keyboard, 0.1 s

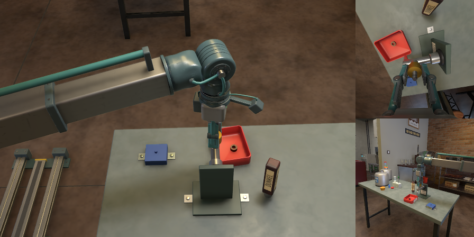R 39 769 671, 0 100 0, -21 0 -98, 31. Base. Camera 919, -5 72 69, 100 7 0

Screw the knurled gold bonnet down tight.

> e11 x31
